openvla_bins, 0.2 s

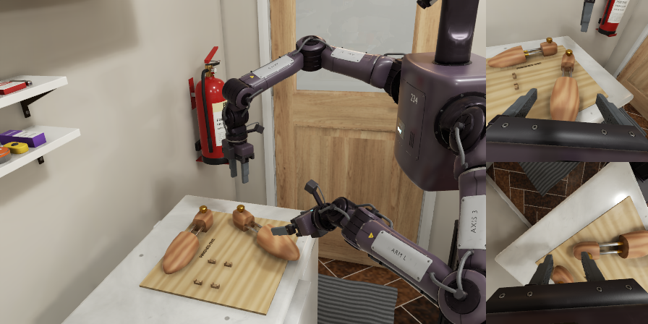R -12 46 1337, 6 91 42, 61 30 -73, 50. L 132 168 1131, -52 21 83, 77 -31 56, 106. Base. Camera 752, -7 -91 -42

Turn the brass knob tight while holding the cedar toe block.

128 127 129 128 128 128 115 128 128 128 128 128 128 245 128 128 128
